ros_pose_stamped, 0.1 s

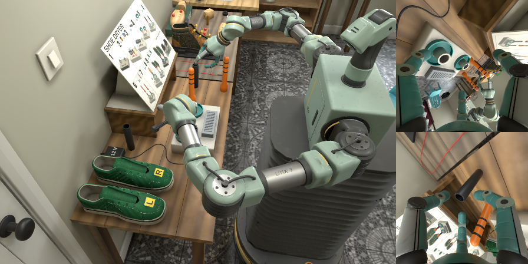R 533 -412 154, 59 -6 -81, -31 90 -30, 52, tips 0 -34 147, 30 17 146, -29 17 147. L 559 6 187, 19 -64 -75, 92 -15 36, 126, tips 0 71 147, 61 -36 147, -61 -35 147. Base. Camera 370 772 951, 10 -67 -73, -99 -15 1
right_pose: {position: {x: 0.5327, y: -0.4118, z: 0.1537}, orientation: {x: -0.200, y: 0.930, z: -0.096, w: 0.295}}
right_gripper: {position: 0.0522}
right_thumb: {thumb_x: 0.0000, thumb_y: -0.0342, thumb_z: 0.1467}
right_index: {index_x: 0.0297, index_y: 0.0165, index_z: 0.1463}
right_middle: {middle_x: -0.0295, middle_y: 0.0173, middle_z: 0.1467}
left_pose: {position: {x: 0.5591, y: 0.0062, z: 0.1871}, orientation: {x: 0.748, y: 0.562, z: -0.125, w: 0.331}}
left_gripper: {position: 0.1256}
left_thumb: {thumb_x: 0.0000, thumb_y: 0.0707, thumb_z: 0.1467}
left_index: {index_x: 0.0613, index_y: -0.0358, index_z: 0.1465}
left_middle: {middle_x: -0.0614, middle_y: -0.0351, middle_z: 0.1466}
base: {forward: 0.0000, left: 0.0000, turn_left: 0.000}

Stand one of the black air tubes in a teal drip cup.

right_pose: {position: {x: 0.5428, y: -0.4125, z: 0.1289}, orientation: {x: -0.199, y: 0.930, z: -0.092, w: 0.295}}
right_gripper: {position: 0.0524}
right_thumb: {thumb_x: 0.0000, thumb_y: -0.0345, thumb_z: 0.1462}
right_index: {index_x: 0.0300, index_y: 0.0166, index_z: 0.1463}
right_middle: {middle_x: -0.0297, middle_y: 0.0175, middle_z: 0.1467}
left_pose: {position: {x: 0.5592, y: 0.0062, z: 0.1870}, orientation: {x: 0.748, y: 0.562, z: -0.125, w: 0.331}}
left_gripper: {position: 0.1251}
left_thumb: {thumb_x: 0.0000, thumb_y: 0.0700, thumb_z: 0.1465}
left_index: {index_x: 0.0609, index_y: -0.0360, index_z: 0.1468}
left_middle: {middle_x: -0.0617, middle_y: -0.0354, middle_z: 0.1464}
base: {forward: 0.0000, left: 0.0001, turn_left: 0.000}
